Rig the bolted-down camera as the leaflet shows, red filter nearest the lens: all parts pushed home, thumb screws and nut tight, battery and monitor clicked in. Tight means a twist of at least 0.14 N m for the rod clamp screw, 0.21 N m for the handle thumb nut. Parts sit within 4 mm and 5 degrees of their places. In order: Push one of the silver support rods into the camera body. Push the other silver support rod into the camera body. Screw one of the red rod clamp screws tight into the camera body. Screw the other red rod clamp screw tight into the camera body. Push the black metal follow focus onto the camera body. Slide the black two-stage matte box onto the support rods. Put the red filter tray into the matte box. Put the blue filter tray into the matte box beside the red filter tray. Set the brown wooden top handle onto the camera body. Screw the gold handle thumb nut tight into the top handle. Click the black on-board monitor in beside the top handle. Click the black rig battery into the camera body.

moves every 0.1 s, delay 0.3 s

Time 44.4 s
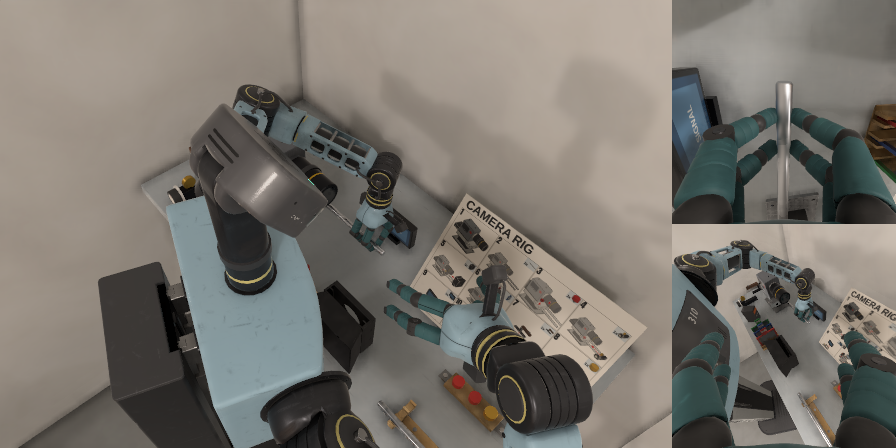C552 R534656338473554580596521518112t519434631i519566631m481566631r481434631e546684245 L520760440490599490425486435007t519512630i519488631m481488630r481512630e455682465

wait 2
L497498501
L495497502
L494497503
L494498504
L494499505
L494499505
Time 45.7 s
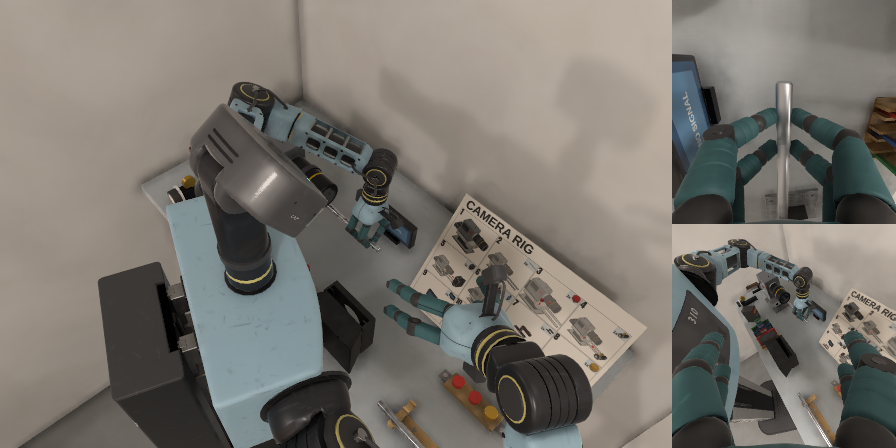C552 R534656338473554580596521518112t519434631i519566631m481566631r481434631e546684245 L518760443490599491425486435007t519512630i519488631m481488630r481512630e453681465

L494500506
L488500512t500475486i500540468
L482500519
L479500522
L479500522
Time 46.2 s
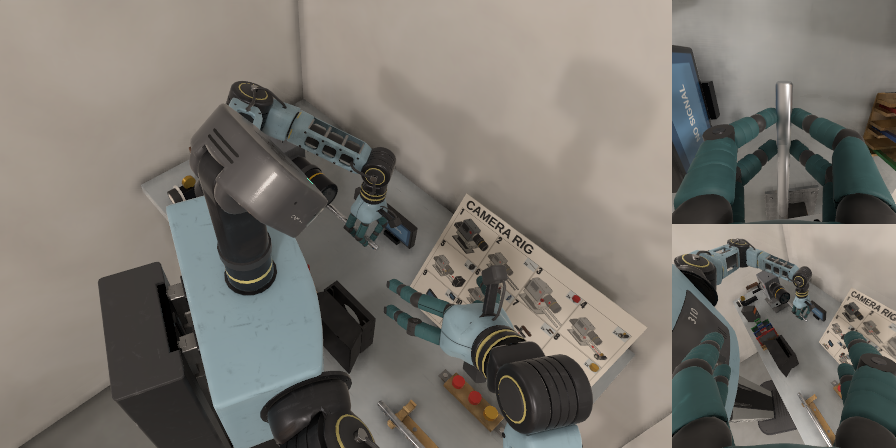C552 R534656338473554580596521518112t519434631i519566631m481566631r481434631e546684245 L516760444489599491425486435007t519512630i519488631m481488630r481512630e452680466

L481500520
L485499516
L489499512
L492499508
L494499505t500479490i500535476m500533478r500467478
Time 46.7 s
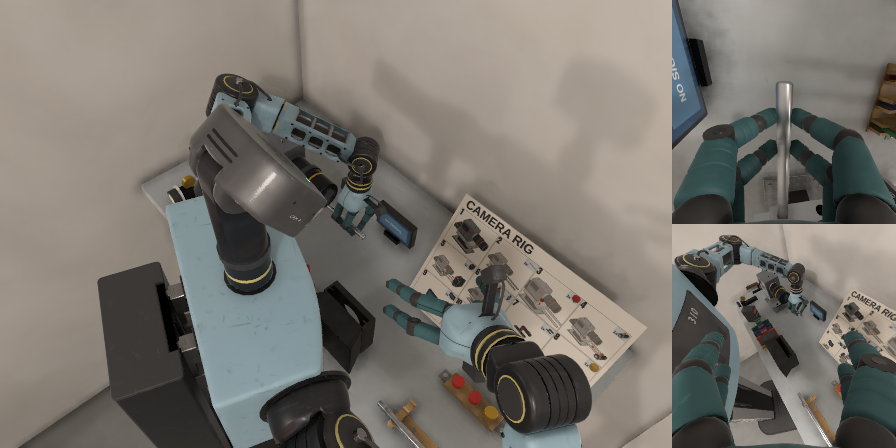C552 R534656338473554580596521518112t519434631i519566631m481566631r481434631e546684245 L509760453490599491425486435007t519512630i519488631m481488630r481512630e445676466

L496499503t500483492i500531480m500529482r500471482
Lt499480490i500534476m500533478r500467478
Lt499477488i500537473m500536475r500464475
Lt500474486i500540469m500539471r500461471
hold
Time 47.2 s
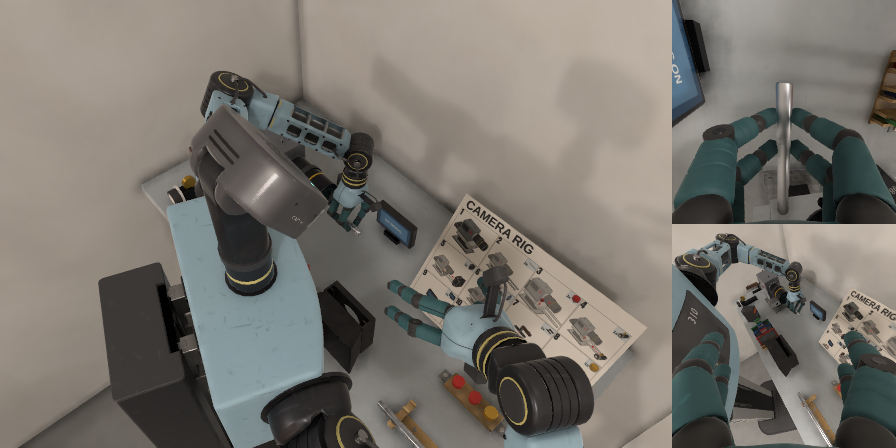C552 R535656337473554580596521518112t519434631i519566631m481566631r481434631e546684245 L507760455490599491425486435008t519512630i519488631m481488630r481512630e442674466

hold
L496500501
L495500500
hold
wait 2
L498500500500500500500
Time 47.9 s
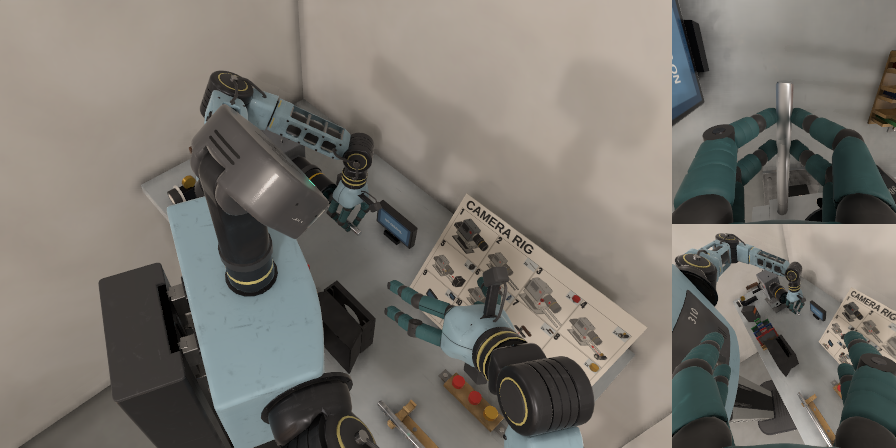C552 R535656338473554580596521518112t519434631i519566631m481566631r481434631e546684245 L506760455490599491425486435008t519512630i519488631m481488630r481512630e442674466

hold
hold
hold
L499499500
hold
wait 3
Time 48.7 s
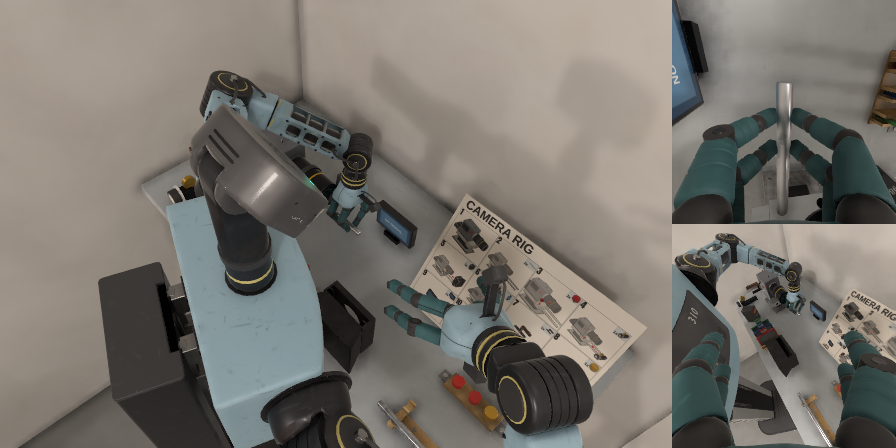C552 R534656338473554580596521518112t519434631i519566631m481566631r481434631e546684245 L506760455490599491425486435008t519512630i519488631m481488630r481512630e442674466

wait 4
Lt500485494i500525486m500524487r500476487
Lt500499499i500503499m500502499r500498499
Lt500502500i500498500m500498500r500502500
Lt500504500i500496500m500496500r500504500
Lt500507500i500492500m500493500r500507500
Lt500508500i500492500m500492500r500508500
Lt500505500i500494500m500495500r500506500
Li500498500r500503500
hold
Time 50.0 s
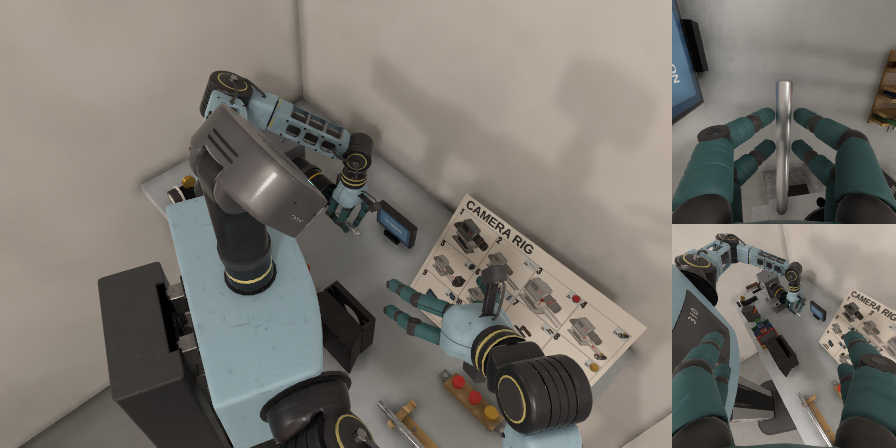C552 R534656338473554580596521518112t519434631i519566631m481566631r481434631e546684245 L506760455490599491425486435020t519518631i519482631m481482631r481517631e442674466

hold
L500486501i500499500
L500471501500499500500
L503455493501492500500
L506448481501483501500
L508451467502474502500
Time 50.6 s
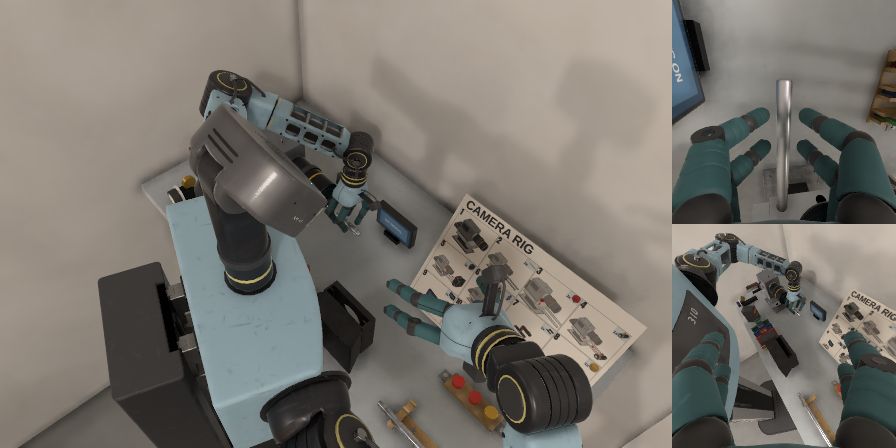C552 R534656338473554580596521518112t519434631i519566631m481566631r481434631e546684245 L506758455490599491425486435027t519522631i519478631m481479631r481522631e442674466

L509458458502468503500
L509464453502465503500
L509467451502463503500
L509469450502463503500
L509473450503463503500
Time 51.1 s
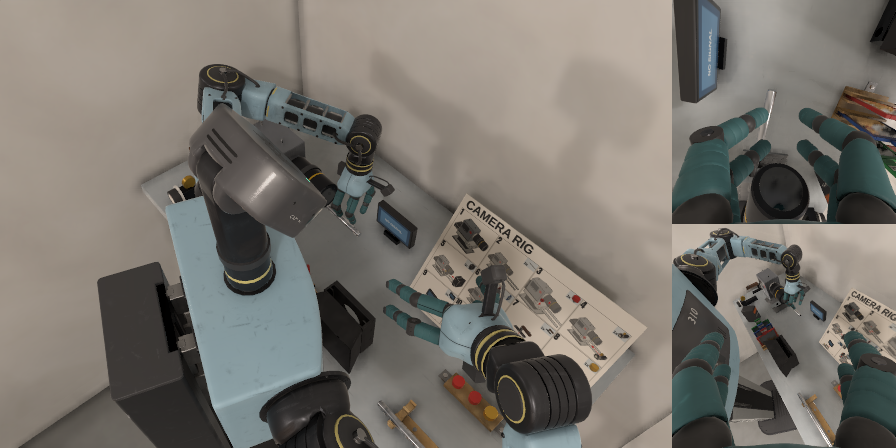C552 R534656338473554580596521518112t519434631i519566631m481566631r481434631e546684245 L509741447491599491444487418028t519522631i519477631m481478631r481522631e440670466

L509480450503464503500
L509487450502464502500
L509493450502463502500e537513498
L510497451502463502500
L510499451502463502500
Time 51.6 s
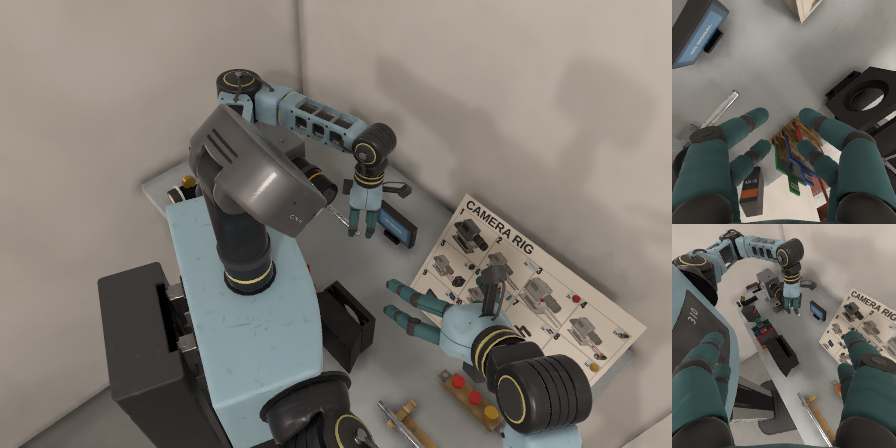C552 R534656338473554580596521518112t519434631i519566631m481566631r481434631e546684245 L513728427492599490493490401028t519522631i519477631m481478631r481522631e449673467

L510499451503463502500
L508499450502463502500
L507499450502463502500
L506499450502464502500
L507500451503464502500
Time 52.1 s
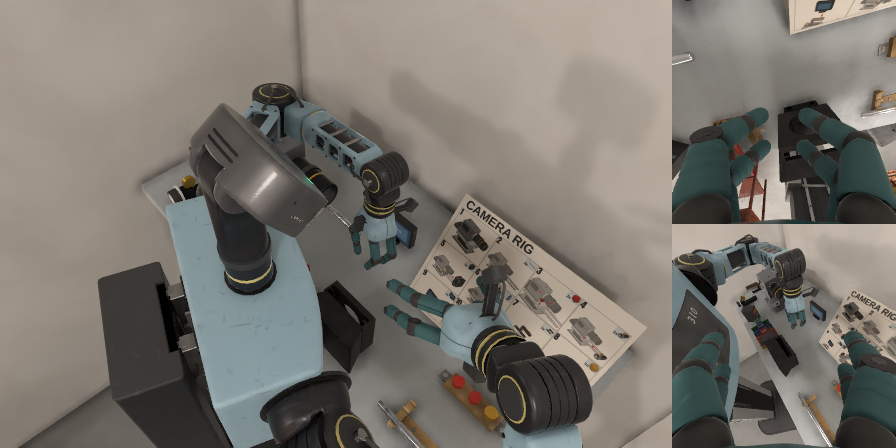C552 R534656338473554580596521518112t519434631i519566631m481566631r481434631e546684245 L518727406494599491545494411028t519522631i519477631m481478631r481522631e467680464

L507500451503463502500
L508500451502463502500
L508501451502463502500e543507466
L508503451502463502500e542497466
L508509451502463502500e538498463
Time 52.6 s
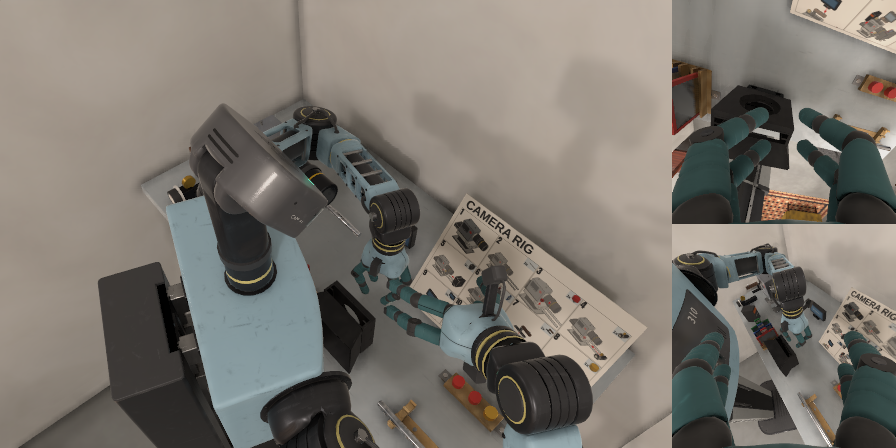C552 R534656338473554580596521518112t519434631i519566631m481566631r481434631e546684245 L522727383495600492587500450028t519522631i519477631m481478631r481522631e487687455

L508516451502463502500
L508525451502464502500
L508532452502464502500
L508537452502464502500
L508539452502463501500
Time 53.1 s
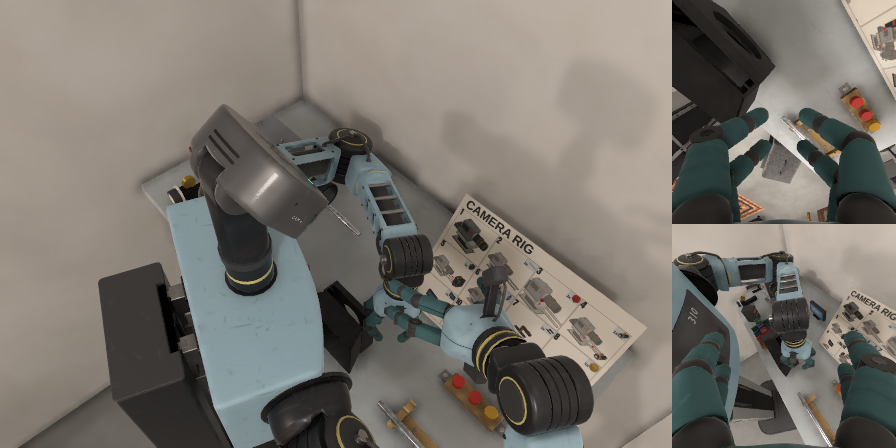C552 R534656338473554580596521518112t519434631i519566631m481566631r481434631e546684245 L526731363495600494600505502028t519522631i519477631m481478631r481522631e504688439

L508542453502464501500
L507543457502467501500
L503544469501476500500
L500542482501486500500
L498530493500494499500
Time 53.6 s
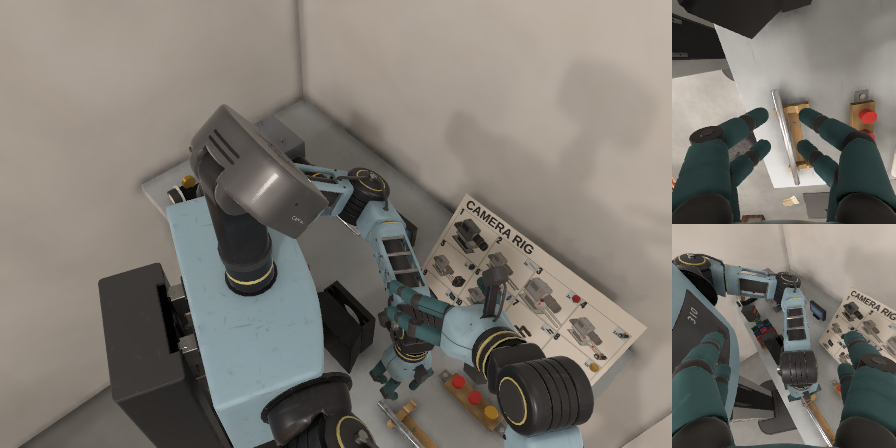C552 R535656337473554580596521518112t519434631i519566631m481566631r481434631e546684245 L530745344494600496588507547028t519522631i519477631m481478631r481522631e511697420

hold
L499506501
hold
hold
hold
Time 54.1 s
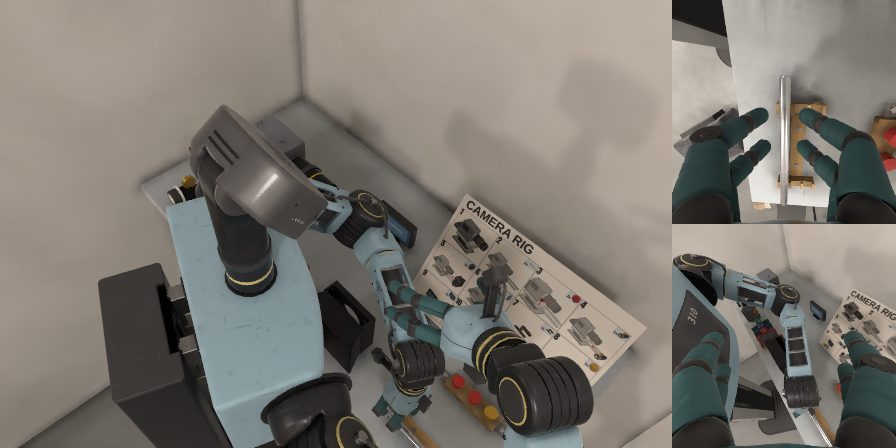C552 R534656338473554580596521518112t519434631i519566631m481566631r481434631e546684245 L531759336494600496576507565028t519522631i519477631m481478631r481522631e510703410

hold
hold
L498499502
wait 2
L499500501
L499500501
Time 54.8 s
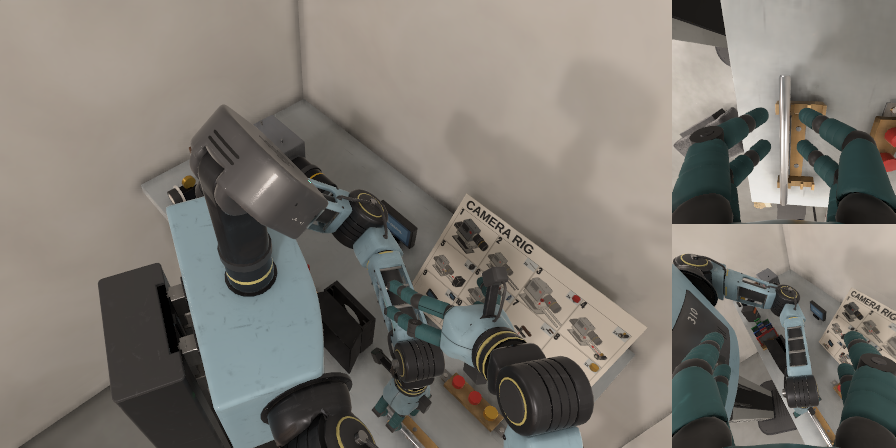C552 R534656337473554580596521518112t519434631i519566631m481566631r481434631e546684245 L531760336495600496576507565028t519522631i519477631m481478631r481522631e510703411

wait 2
L498510501
L498521501499499500500
L498528500
L498527500
L497523500
L498517500
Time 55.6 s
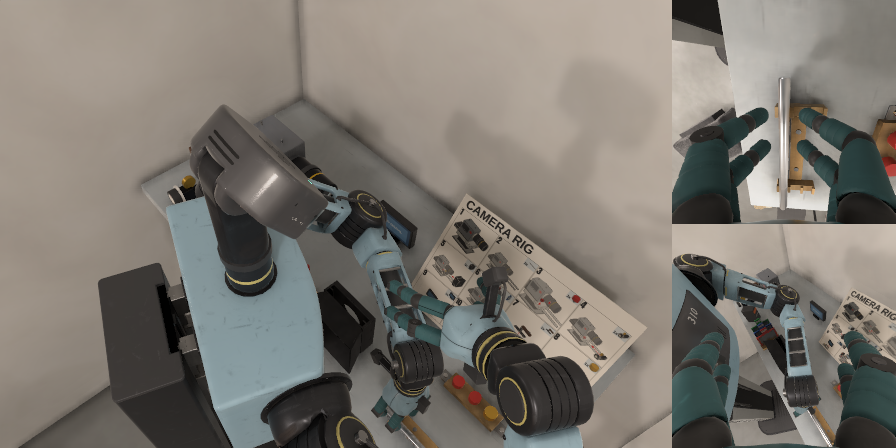C552 R534656337473554580596521518112t519434631i519566631m481566631r481434631e546684245 L531763336495600496575507565028t519522631i519477631m481478631r481522631e509704411

L498510500
hold
L498501500
hold
hold
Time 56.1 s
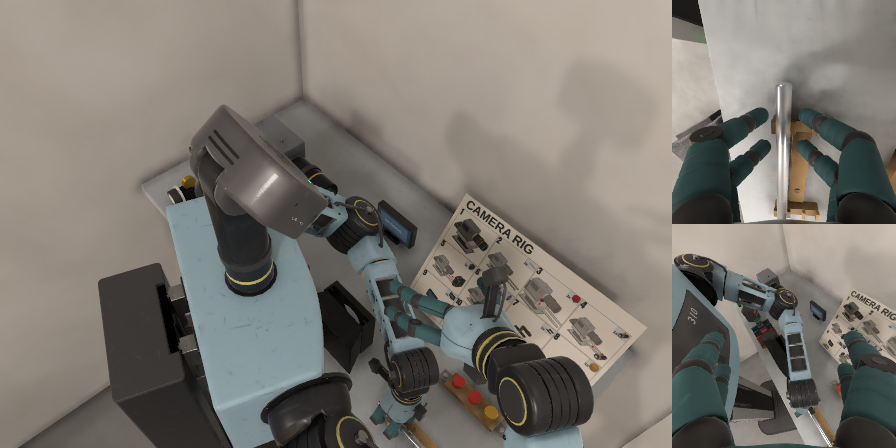C552 R534656337473554580596521518112t519434631i519566631m481566631r481434631e546684245 L530772336495600495575507566028t519522631i519477631m481478631r481522631e507707410

Lt500496500i500505500m500504500r500496500
hold
Li500505500r500496500
Lt500496500i500505500m500504500r500496500
Lt500496500i500505500m500504500r500496500
Lt500496500i500505500r500496500
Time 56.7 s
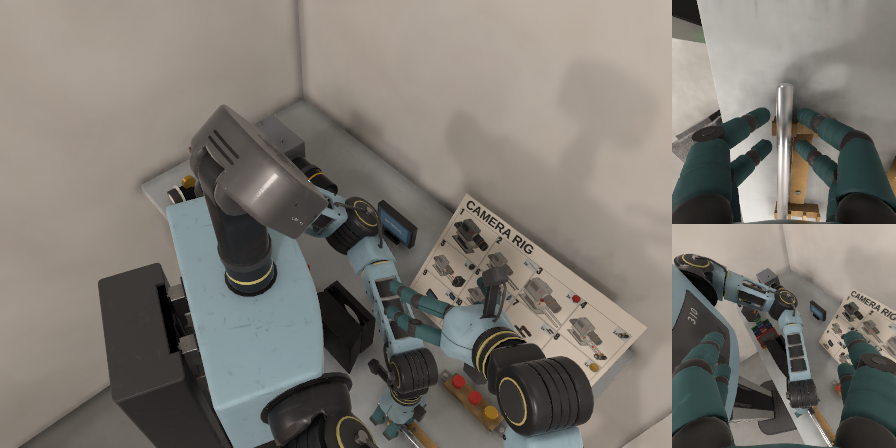C552 R534656337473554580596521518112t519434631i519566631m481566631r481434631e546684245 L530772336495600495575507566022t519519631i519480631m481481631r481519631e507707410

Lt500496500i500505500m500504500r500496500
Lt500501500i500501500m500504500r500496500
Lt499500500i500502499m500501500r500499500
Lt500489496i500518492m500516493r500484493
Lt500478489i500533480m500531482r500469481
Lt500472483i500541470m500539471r500460470
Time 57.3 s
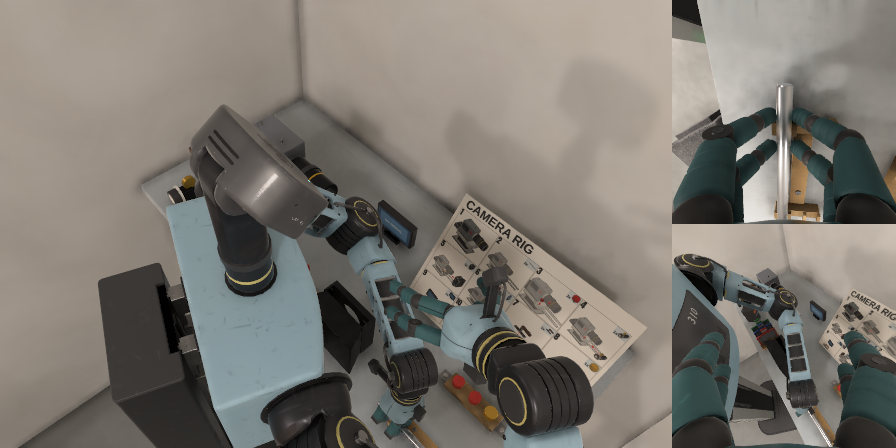C552 R534656337473554580596521518112t519434631i519566631m481566631r481434631e546684245 L530772336495600495575507566012t519514631i519486632m481485631r481514631e507707410

Lm500538472
hold
Lt500475485r500462472
hold
hold
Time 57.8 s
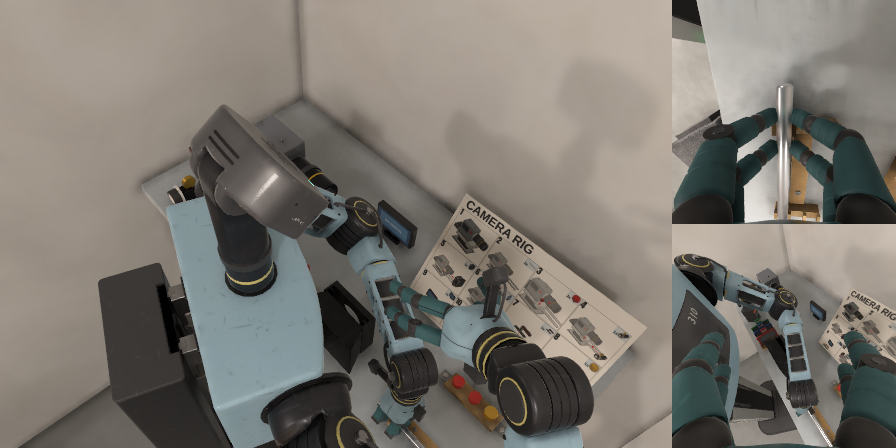C552 R535656337473554580596521518112t519434631i519566631m481566631r481434631e546684245 L530772336495600495575507566008t518512630i519488631m481488630r481512630e507707410

L499490501
L499480501
L499473501
L499472500
L499480501
L499488500
hold
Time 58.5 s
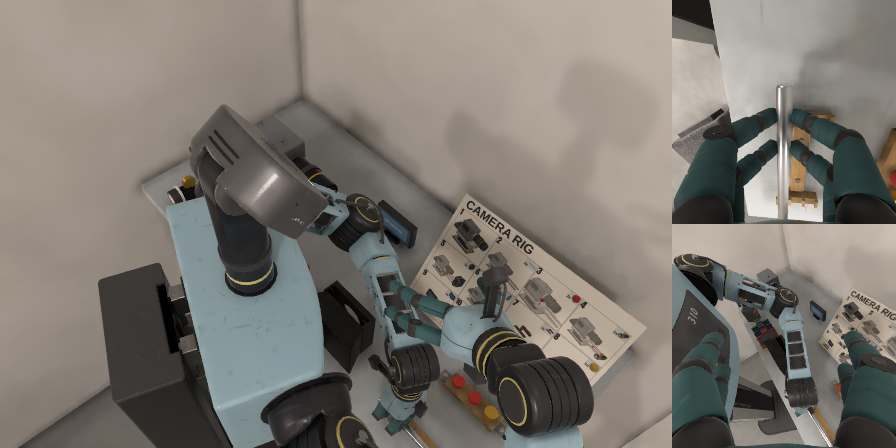C552 R535656337473554580596521518112t519434631i519566631m481566631r481434631e546684245 L530766336495600495575507566008t518512630i519488631m481488630r481512630e508706411

hold
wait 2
R498497501 L499498501
R498492501e500493500 L499492501e500493500
R498483501e500484500 L499483501e500484500
R498474501e501476501 L498474500e501475500
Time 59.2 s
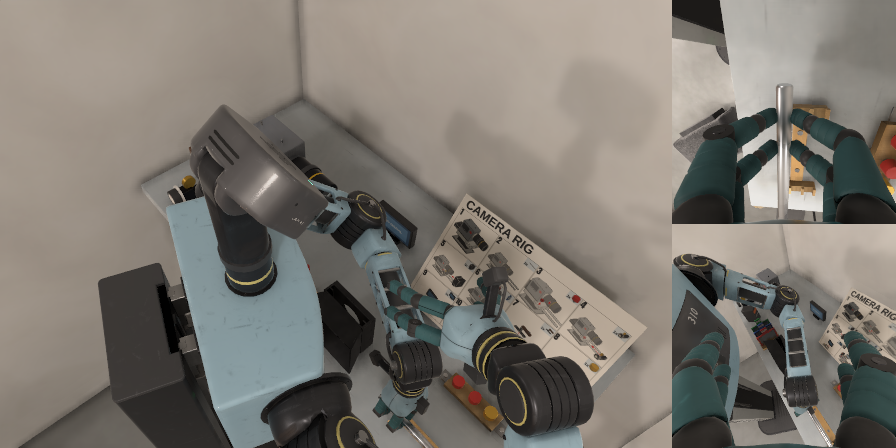C552 R534656337473554580596521518112t519434631i519566631m481566631r481434631e546684245 L530762336495600495575507566008t518512630i519488631m481488630r481512630e509704411

R498467501e503470502 L498467500e501471500
R498467501e502469501 L498467500e501471500
R498469501e501471501 L499469501e501472500
R498472501e500473500 L499472501e500473500
R498473501e499474500 L499473501e500473500
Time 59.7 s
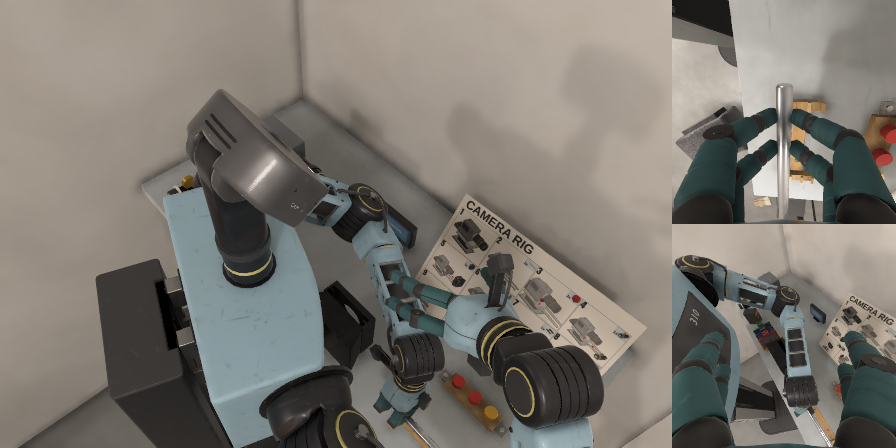C552 R534650337473554580596521518112t519434631i519566631m481566631r481434631e547677245 L530756336495600495575507566008t518512630i519488631m481488630r481512630e509698411

R498474501e499475499 L499474501e500473500
R498478501e497478499 L499478501e499474499
R498485501e496485498 L499485501e499481499
hold
L498497500
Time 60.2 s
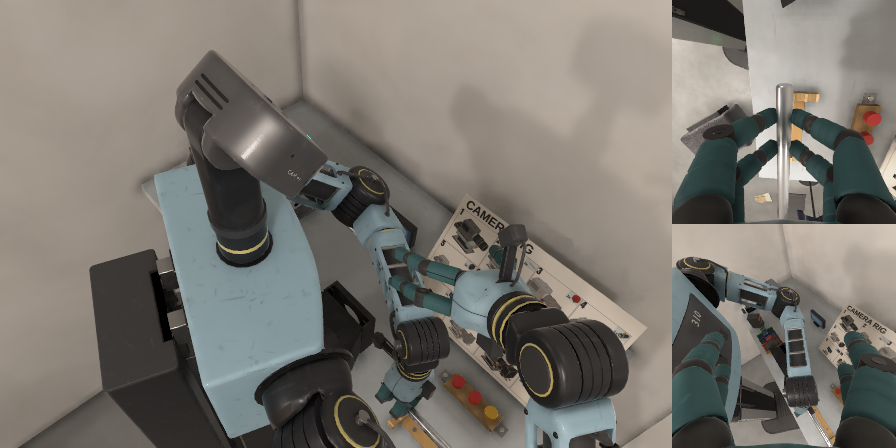C552 R534636338473554580596521518112t519434631i519566631m481566631r481434631e547665245 L530743336495600495575507566008t518512630i519488631m481488630r481512630e509686411

R498499500
hold
hold
hold
L498487509500506500500
L499473517500512500500
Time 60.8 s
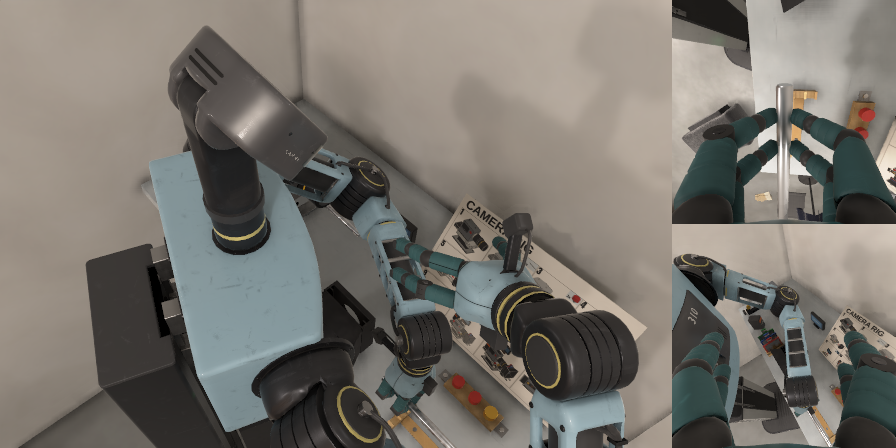C552 R534633337473554580596521518112t519434631i519566631m481566631r481434631e546661245 L530739335495600495575507566008t518512630i519488631m481488630r481512630e509681411

L499455528500520500500
L499444535501526500500
L498439542501531501500
L497441545502534501500e505461536
L495453547502536501500e501459537
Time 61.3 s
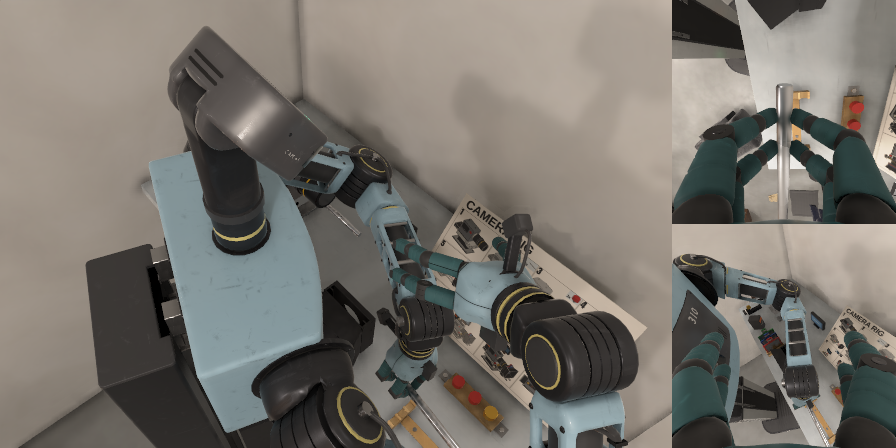C552 R534633337473554580596521518112t519434631i519566631m481566631r481434631e546661245 L530730341494600496584507554008t518512630i519488631m481488630r481512630e510678415

L494469548502537501500
L494483548502537502500
L493493548502537502500
L493497548502537502500
L494499547502538502500i500540469r500462473
